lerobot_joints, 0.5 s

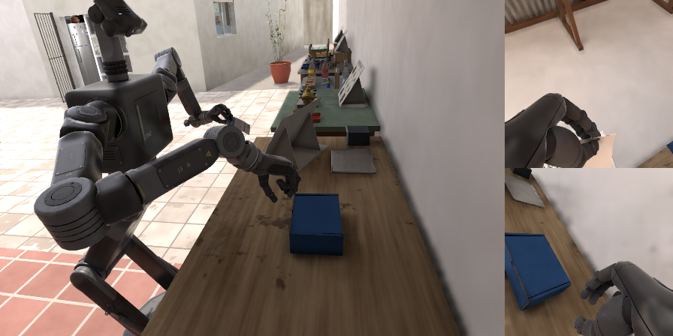R joints 67 63 -63 114 69 -54 18, 488 -208 258, 14 9 -99, 82 54 17, 24, tips 15 27 125, 24 66 125, 6 66 125, -10 40 66, -22 39 60. L joints 45 113 -119 105 53 92 15, 193 466 250, 81 -44 -39, -37 14 -92, 0, tips 15 -40 123, 24 -50 124, 6 -52 125, -10 -43 56, -22 -42 51. Torso joints 344. Base. Camera 567 -913 664, -18 89 -42, 98 16 -8
{"right_j1.pos": 67.1, "right_j2.pos": 62.5, "right_j3.pos": -63.4, "right_j4.pos": 114.0, "right_j5.pos": 68.9, "right_j6.pos": -54.4, "right_j7.pos": 18.5, "right_grip.pos": 25, "right_thumb_x.pos": 15.3, "right_thumb_y.pos": 27.2, "right_thumb_z.pos": 124.8, "right_index_x.pos": 23.5, "right_index_y.pos": 66.3, "right_index_z.pos": 125.1, "right_middle_x.pos": 6.3, "right_middle_y.pos": 66.3, "right_middle_z.pos": 125.5, "right_ring_x.pos": -9.9, "right_ring_y.pos": 39.9, "right_ring_z.pos": 66.1, "right_little_x.pos": -21.7, "right_little_y.pos": 39.4, "right_little_z.pos": 59.7, "left_j1.pos": 44.7, "left_j2.pos": 113.3, "left_j3.pos": -119.2, "left_j4.pos": 105.1, "left_j5.pos": 53.1, "left_j6.pos": 92.0, "left_j7.pos": 14.6, "left_grip.pos": 0, "left_thumb_x.pos": 14.6, "left_thumb_y.pos": -40.0, "left_thumb_z.pos": 123.5, "left_index_x.pos": 23.5, "left_index_y.pos": -50.1, "left_index_z.pos": 124.4, "left_middle_x.pos": 6.1, "left_middle_y.pos": -52.1, "left_middle_z.pos": 124.8, "left_ring_x.pos": -9.9, "left_ring_y.pos": -43.4, "left_ring_z.pos": 55.7, "left_little_x.pos": -22.0, "left_little_y.pos": -42.1, "left_little_z.pos": 50.9, "t1.pos": 343.9, "forward.pos": 0.0, "left.pos": 0.0, "turn_left.pos": 0.0}

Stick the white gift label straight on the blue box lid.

{"right_j1.pos": 63.5, "right_j2.pos": 58.9, "right_j3.pos": -64.4, "right_j4.pos": 107.2, "right_j5.pos": 72.1, "right_j6.pos": -45.2, "right_j7.pos": 6.8, "right_grip.pos": 25, "right_thumb_x.pos": 15.4, "right_thumb_y.pos": 26.9, "right_thumb_z.pos": 124.8, "right_index_x.pos": 23.5, "right_index_y.pos": 66.2, "right_index_z.pos": 125.6, "right_middle_x.pos": 6.3, "right_middle_y.pos": 65.4, "right_middle_z.pos": 124.9, "right_ring_x.pos": -10.2, "right_ring_y.pos": 39.9, "right_ring_z.pos": 66.5, "right_little_x.pos": -21.2, "right_little_y.pos": 39.0, "right_little_z.pos": 60.0, "left_j1.pos": 46.3, "left_j2.pos": 108.4, "left_j3.pos": -112.4, "left_j4.pos": 118.7, "left_j5.pos": 49.0, "left_j6.pos": 79.2, "left_j7.pos": 10.0, "left_grip.pos": 0, "left_thumb_x.pos": 15.0, "left_thumb_y.pos": -49.5, "left_thumb_z.pos": 120.2, "left_index_x.pos": 21.6, "left_index_y.pos": -43.2, "left_index_z.pos": 121.5, "left_middle_x.pos": 5.5, "left_middle_y.pos": -47.3, "left_middle_z.pos": 122.6, "left_ring_x.pos": -10.0, "left_ring_y.pos": -43.7, "left_ring_z.pos": 55.5, "left_little_x.pos": -21.6, "left_little_y.pos": -42.1, "left_little_z.pos": 50.9, "t1.pos": 343.5, "forward.pos": 0.1, "left.pos": -0.1, "turn_left.pos": 0.0}
